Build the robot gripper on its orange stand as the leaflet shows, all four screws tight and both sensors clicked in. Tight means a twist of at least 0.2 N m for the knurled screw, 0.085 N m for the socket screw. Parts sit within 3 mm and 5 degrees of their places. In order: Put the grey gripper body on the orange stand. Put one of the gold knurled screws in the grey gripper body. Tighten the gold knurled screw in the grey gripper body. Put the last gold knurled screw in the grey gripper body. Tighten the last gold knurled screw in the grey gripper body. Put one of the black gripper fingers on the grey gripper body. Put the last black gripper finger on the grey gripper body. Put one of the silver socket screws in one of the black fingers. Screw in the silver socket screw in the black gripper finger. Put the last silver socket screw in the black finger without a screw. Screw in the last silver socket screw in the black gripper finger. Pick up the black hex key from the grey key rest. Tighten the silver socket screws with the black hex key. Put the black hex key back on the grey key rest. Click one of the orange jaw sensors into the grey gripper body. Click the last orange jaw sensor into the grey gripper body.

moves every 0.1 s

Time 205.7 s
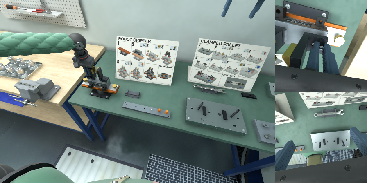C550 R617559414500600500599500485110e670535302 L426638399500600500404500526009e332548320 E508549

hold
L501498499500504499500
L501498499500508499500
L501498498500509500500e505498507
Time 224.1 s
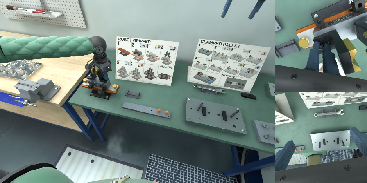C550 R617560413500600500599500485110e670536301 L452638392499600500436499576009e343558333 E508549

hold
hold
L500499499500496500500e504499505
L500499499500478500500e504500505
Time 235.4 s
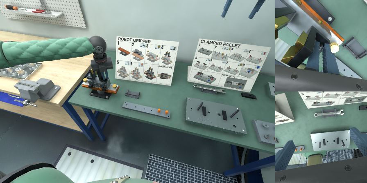C550 R617560413500600500599500485110e670535302 L452638392500600500599500515009e342565331 E508549

L500498499500552500500e505497506
L500498499500553500500
L500498499500552500500
L500498499500553500500e505497506
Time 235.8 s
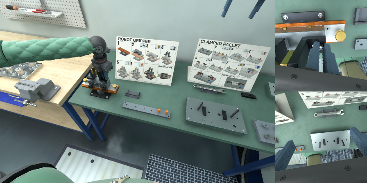C550 R617560413500600500599500485110e670535302 L452638392500600500580500440009e342564331 E508549

L500498499500552500500
L500498499500554500500
L500498499500552500500
L500498499500553500500e505497506
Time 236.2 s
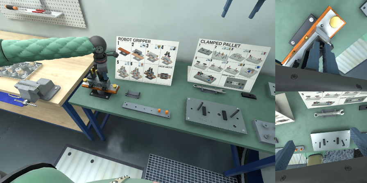C550 R617560413500600500599500485110e670535302 L452638392500600499513499401009e342563332 E508549

L500498499500553500500
L500498499500553500500
L500498499500553499500e506498506
L500498499500554499500
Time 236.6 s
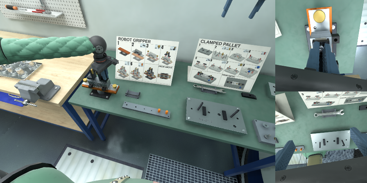C550 R617560413500600500599500485110e670536302 L452638392500600499437499422009e343561332 E508549

L500498499501553500500
L500498499501552500500e506499506
L500498499500552500500
L500498499500552500500e505496506
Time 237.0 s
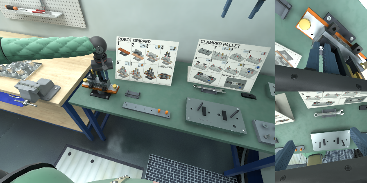C550 R617560413500600500599500485110e670536302 L452638392500600500401499490009e343560332 E508549

L500498499500552499500
L500498499500553500500
L500498499500552500500e504498505
L500498499500549500500
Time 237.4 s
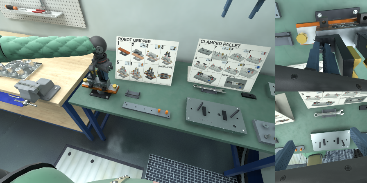C550 R617560413500600500599500485110e670536302 L452638392500600500423500563009e343558333 E508549

L500498499500531500500
L500498499500511500500
hold
hold
